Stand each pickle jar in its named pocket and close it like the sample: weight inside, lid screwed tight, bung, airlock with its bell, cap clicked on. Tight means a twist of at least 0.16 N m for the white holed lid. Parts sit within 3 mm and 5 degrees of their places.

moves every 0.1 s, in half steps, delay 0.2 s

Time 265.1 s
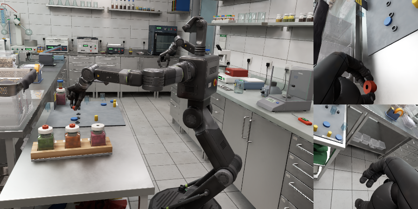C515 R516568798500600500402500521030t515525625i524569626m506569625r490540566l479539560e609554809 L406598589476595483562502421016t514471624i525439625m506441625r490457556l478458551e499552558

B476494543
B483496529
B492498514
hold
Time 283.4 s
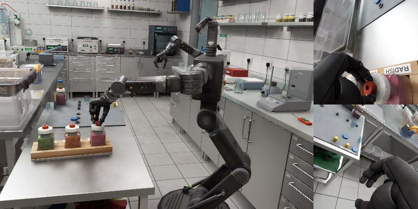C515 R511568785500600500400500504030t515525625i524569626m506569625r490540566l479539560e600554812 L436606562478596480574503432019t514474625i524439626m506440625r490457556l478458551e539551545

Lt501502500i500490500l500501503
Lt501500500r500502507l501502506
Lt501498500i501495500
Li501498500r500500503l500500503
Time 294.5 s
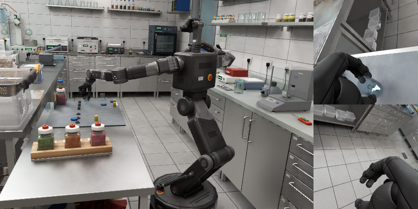C515 R561568867500600500416500554030t515525625i524569626m506569625r490540566l479539560e652554845 L376628756500600500574500432029t515475624i524431626m506432625r490458557l478458552e446571683

L502474499
L500466500
L500462500
L502474499
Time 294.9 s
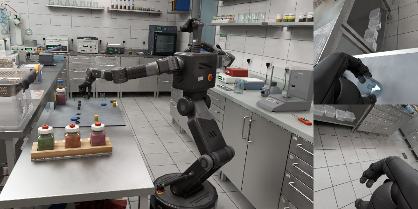C515 R561568867500600500416500554030t515525625i524569626m506569625r490540566l479539560e652554845 L376626756500600500574500432029t515475624i524431626m506432625r490457556l478458551e446570683

L502486499
hold
hold
hold
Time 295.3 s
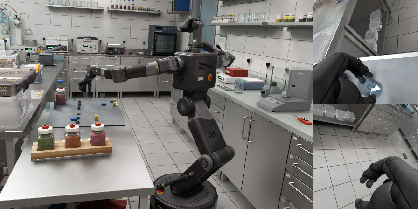C515 R561568867500600500416500554030t515525625i524569626m506569625r490540566l479539560e652554845 L376621757500600500574500432029t515475624i524431626m506432625r490457556l478458551e446568682

L500456500
L501412502
L501382502502500499500
L504384501e496460501
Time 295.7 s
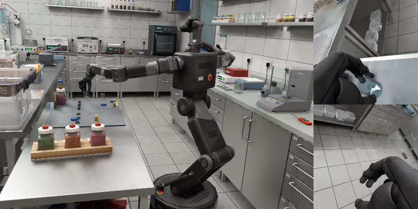C515 R561568867500600500416500554030t515525625i524569626m506569625r490540566l479539560e652554845 L376616757500600500574500432029t515475624i524431626m506432625r490457556l478458551e446568682

L502384501e494456508
L502390501
L502430501501500498500
L502470499
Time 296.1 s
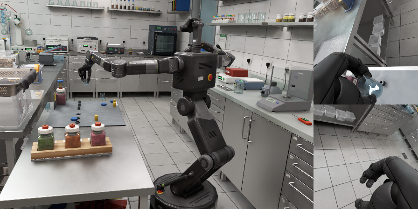C515 R561568867500600500416500554030t515525625i524569626m506569625r490540566l479539560e652554845 L376593757500600501574501433029t515475624i524431626m506432625r490457556l478458551e445560682

hold
hold
L500498500
B499502503
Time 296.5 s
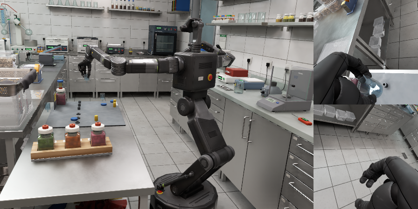C515 R561568867500600500416500554030t515525625i524569626m506569625r490540566l479539560e652554845 L376587757501600501574500432029t515475624i524431626m506432625r490457556l478458551e444557684

B496508511
B490517524
B485525537
B480533548
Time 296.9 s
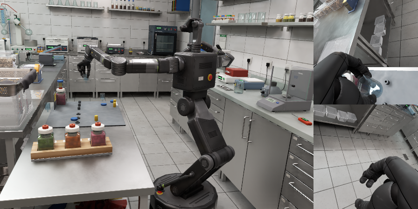C515 R558568866500600500415500552030t515525625i524569626m506569625r490540566l479539560e650554845 L375587752501600501575500434029t515475624i524431626m506432625r490457556l478458551e445557681

B476540558
B472545565
B469548572
L504496499501500502500 B468550575
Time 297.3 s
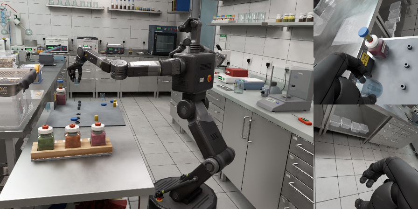C515 R534568844500600500408500538030t515525625i524569626m506569625r490540566l479539560e631554840 L370587703501600501585500447029t515475624i524431626m506432625r490457556l478458551e450557649

L504496501 B467552577
B467551576
B468549573
B471546568
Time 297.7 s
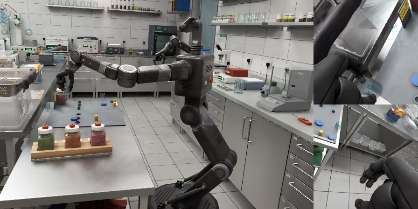C515 R508568813500600500402500519030t515525625i524569626m506569625r490540566l479539560e601554826 L376587643500600502593501464029t515475624i524431626m506432625r490457556l478458551e467557600

B474541561
B478535552
B483529543
B488520530
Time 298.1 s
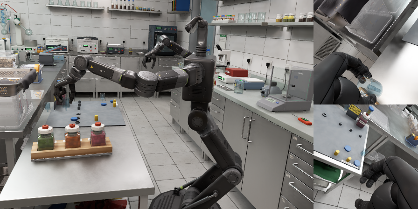C515 R487568772500600500400500497030t515525625i524569626m506569625r490540566l479539560e577554808 L397587576500600502599501486029t515475624i524431626m506432625r490457556l478458551e492557559

B493512517
hold
hold
hold
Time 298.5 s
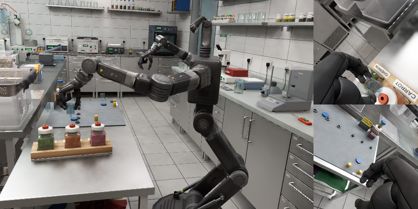C515 R483568757500600500401500489030t515525625i524569626m506569625r490540566l479539560e567554798 L408587555499600502600501494029t515475624i524431626m506432625r490457556l478458551e507557542

hold
hold
hold
hold
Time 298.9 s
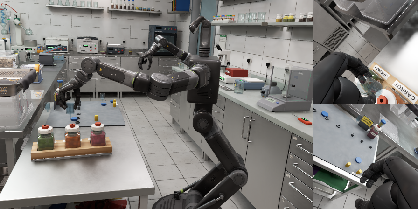C515 R482568758500600500401500489030t515525625i524569626m506569625r490540566l479539560e567554798 L407587556499600502600501494029t515475624i524431626m506432625r490457556l478458551e506557542

hold
hold
L511506488500498500500
L522512476500496500500
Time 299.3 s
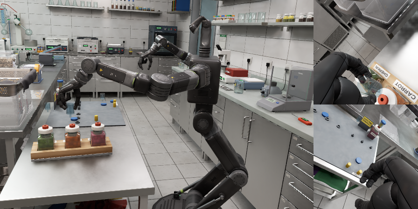C515 R483568758500600500401500489030t515525625i524569626m506569625r490540566l479539560e567554798 L407587556499600502600501494029t515475624i524431626m506432625r490457556l478458551e506557542

L520514477500496500500
L510510491
L502506499
hold
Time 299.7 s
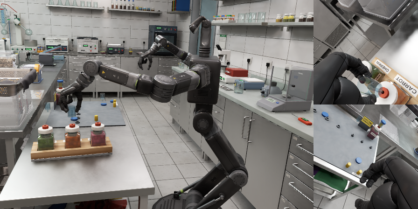C515 R483568758500600500401500489030t515525625i524569626m506569625r490540566l479539560e567554798 L410589552499600502600501496029t515475624i524431626m506432625r490457556l478458551e510558539

hold
L501498502
hold
L501502502
L501508502
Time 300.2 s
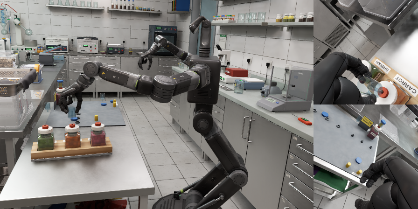C515 R483568758500600500401500489030t515525625i524569626m506569625r490540566l479539560e567554798 L410590553499600502600501496029t515475624i524431626m506432625r490457556l478458551e510558539

L501512502
L501512502
L502510499
L502510499
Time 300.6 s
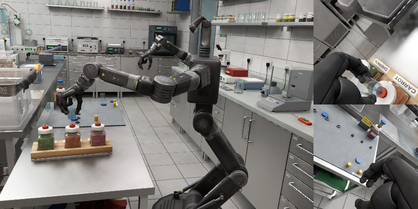C515 R483568758500600500401500489030t515525625i524569626m506569625r490540566l479539560e567554798 L410592553500600502600500496029t515475624i524431626m506432625r490457556l478458551e510559539

L502512499
L502518501
L502522501
L500520500
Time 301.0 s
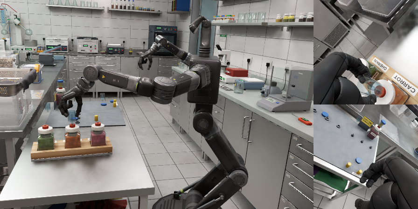C515 R483568758500600500401500489030t515525625i524569626m506569625r490540566l479539560e567554798 L410595553500600502600501496029t515475624i524431626m506432625r490457556l478458551e510560539

L500514500
hold
hold
hold
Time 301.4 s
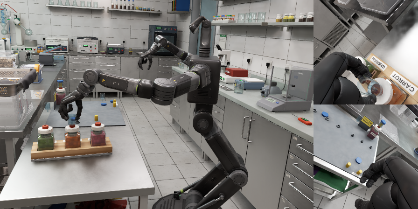C515 R483568758500600500401500489030t515525625i524569626m506569625r490540566l479539560e567554798 L410599553499600502600501496029t515475624i524431626m506432625r490457556l478458551e511561539

Lt501495499i500503499m500502499
Lt500501500i500501500m500501500
Li500499500m500499500
Lt500501500i500498500m500498500
Lt500502500i500497500m500497500
Lt500503500i500497500m500497500
Lt500508500i500492500m500492500r500501502l500501502
Lt500508500i500492500m500491500r500502506l501503503
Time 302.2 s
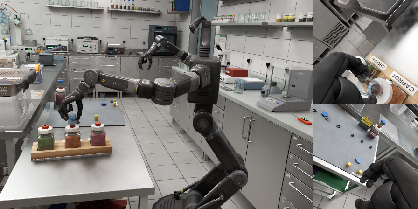C515 R483568758500600500401500489030t515525625i524569626m506569625r490540566l479539560e567554798 L410599553500600502600501496035t515478624i524428626m506429625r490457556l478458551e511561539

Ll501502505
Ll500501503
Lr500500502l500500502
Lr500500502l500500502
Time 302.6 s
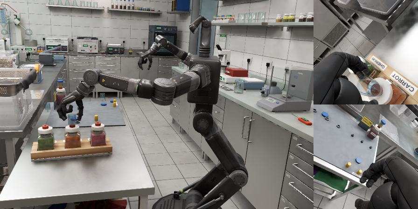C515 R483568758500600500401500489030t515525625i524569626m506569625r490540566l479539560e567554798 L410599553500600502600501496051t514486624i524420626m506420626r490459562l479461556e511561539

L502490499r500500502
L502478499r500500502l501500502
L501454502r500500502
L501432502l500500501
L501434502l500500501
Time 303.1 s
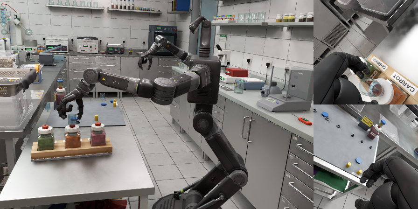C515 R483568758500600500401500489030t515525625i524569626m506569625r490540566l479539560e567554798 L410596553499600502600501496052t514486624i524420626m506419626r490459565l479461558e511561539

L502460501
hold
hold
hold
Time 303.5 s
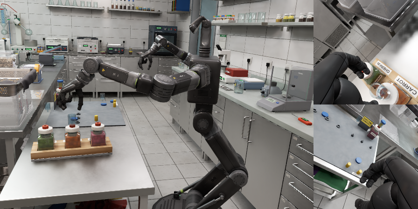C515 R483568758500600500401500489030t515525625i524569626m506569625r490540566l479539560e567554798 L410587553499600502600501496052t514486624i524420626m506419626r490459566l479461559e509558540

hold
L499502523500502500500t501501500i500499500m500499500
L498508549498506501500
L498522574498510501500
L496536583498512499500t500501500e487510512
L495548587499512498500e485510513
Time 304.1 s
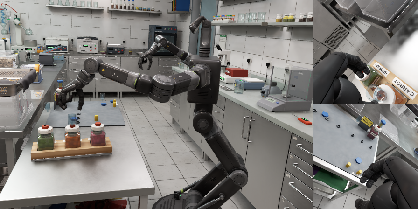C515 R483568758500600500401500489030t515525625i524569626m506569625r490540566l479539560e567554798 L410587557499600501600501494053t515487624i524419626m506419626r490459566l479461560e508558540

L496554583500510500500
L499560578500510500500
L498562574500510500500
L498568568500510500500
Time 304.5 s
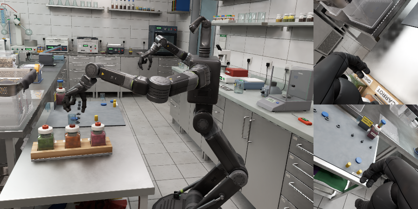C515 R483568758500600500401500489030t515525625i524569626m506569625r490540566l479539560e567554798 L409596573500600500599500487054t515488624i524419626m506419626r490459566l479461560e505561543

L497570566500508500500
L499562557500508500500
L499550544500506500500
L501530523
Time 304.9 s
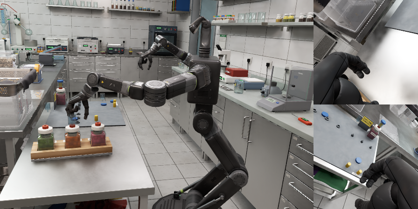C515 R483568758500600500401500489030t515525625i524569626m506569625r490540566l479539560e567554798 L408610587500600500598500480054t515488624i524419626m506419625r490459566l479461560e502566547

L500510508
hold
hold
hold
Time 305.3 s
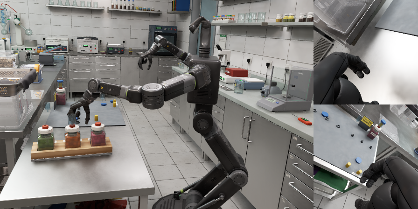C515 R482568758500600500401500489030t515525625i524569626m506569625r490540566l479539560e567554798 L408617593500600500597500478054t515488624i524419626m506419625r490459566l479461560e500569549

B501498497
B504492489
B509483476
B513474463
